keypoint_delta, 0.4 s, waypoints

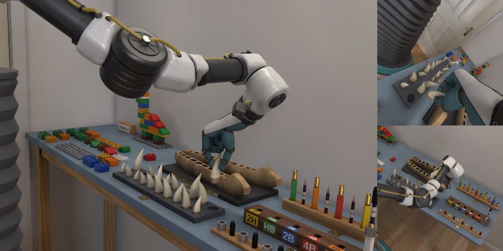R 80 285 953, 1 99 11, -85 -5 52, 2, tips 15 35 124, 16 59 125, 6 44 68, -10 40 59, -21 40 54. Base. Camera 1195, 1 20 98, 100 -4 0

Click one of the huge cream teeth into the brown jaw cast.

R501485578504499489529499498t501510497i502491497m500500496r500501498l500501497 B500500500
